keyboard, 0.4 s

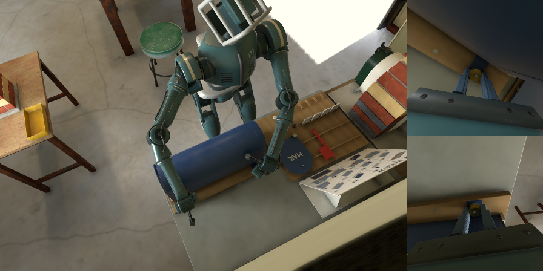R -188 1231 304, -12 96 27, -87 3 -50, 26. L 166 1231 467, -13 96 27, 71 -10 70, 26. Base. Camera 2023, -8 87 48, 100 9 0

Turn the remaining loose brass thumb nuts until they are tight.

R> r1 k5 e41 j11 x2 L> r1 k5 e41 j12 x3
